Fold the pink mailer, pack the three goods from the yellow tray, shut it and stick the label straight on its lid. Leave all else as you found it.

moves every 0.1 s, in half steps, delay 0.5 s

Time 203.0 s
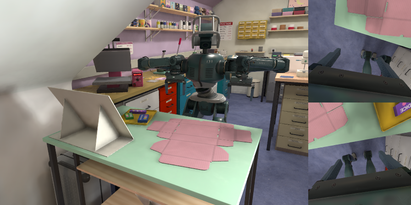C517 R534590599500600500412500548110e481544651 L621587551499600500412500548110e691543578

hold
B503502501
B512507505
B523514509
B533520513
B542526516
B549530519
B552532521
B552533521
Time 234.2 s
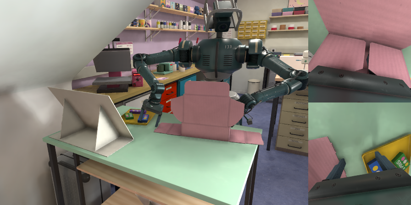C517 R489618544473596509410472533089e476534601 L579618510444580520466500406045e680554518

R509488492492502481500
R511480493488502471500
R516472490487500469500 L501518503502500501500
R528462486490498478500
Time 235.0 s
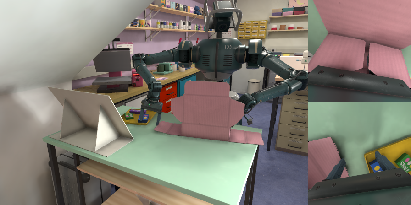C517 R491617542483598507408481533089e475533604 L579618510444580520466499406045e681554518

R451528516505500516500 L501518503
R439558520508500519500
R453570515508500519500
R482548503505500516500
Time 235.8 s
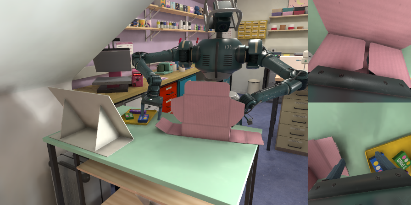C517 R491611542485599506407484533090e475532605 L579618510443580520466499406045e681554518

R534452486486500464500e490488537
R541448484486500464500e493490529
R545450483487500462500e495490523
R555458478487500462500e498502514
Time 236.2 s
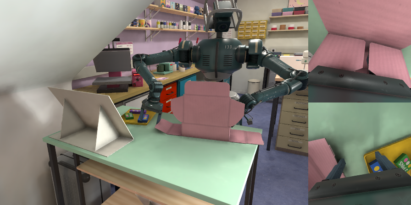C517 R491617542482598507408481533090e476534603 L579618510443580520466499406045e681554518

R567466473486500464500e499508508
R577478470486500464500e502510494
R584488468488498465500
R586500467491498470500
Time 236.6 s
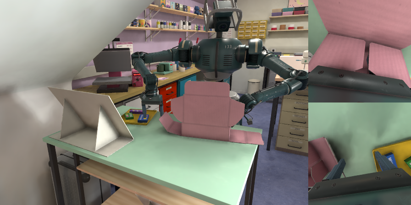C517 R497609540505600497406506534090e474531611 L579618510443580520466499406045e681554518

R586508468493500477500
R569514474
R551516478500500500482
R541518484504500508500
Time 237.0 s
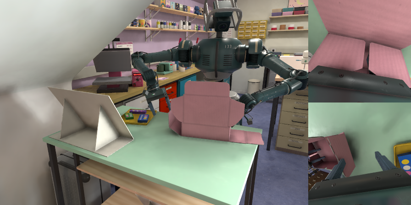C517 R512600534536592486413538531090e473532612 L579618510443580520467499406045e681554518

R536518484505500512468
R530518486506500514500
R525516489506500514472
R519514492506500514500e513488464
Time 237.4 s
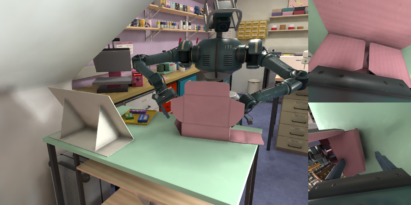C517 R528600529551584481421554528090e475536606 L579618510443580520467499406045e681554518

R515512492505500518500
R508518494497502524500
R500524494486506531500
R493526496483506534500
